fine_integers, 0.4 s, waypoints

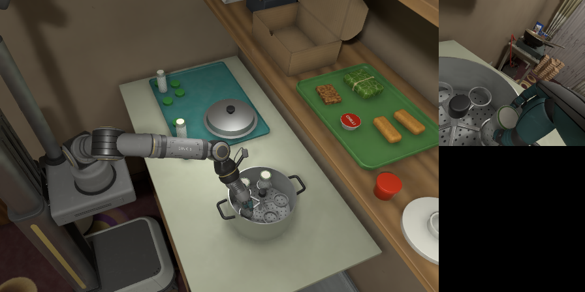R 507 -337 937, 27 0 -96, -1 -100 0, 22, tips 13 15 104, 13 62 105, 6 38 52. Base. Camera 192 -879 1952, 24 60 -76, 93 -38 -1
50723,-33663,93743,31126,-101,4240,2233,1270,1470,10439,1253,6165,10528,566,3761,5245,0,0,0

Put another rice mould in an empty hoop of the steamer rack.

50712,-33688,93232,31146,-114,4431,2844,1262,933,10436,1252,6739,10531,566,3712,5309,35,52,9
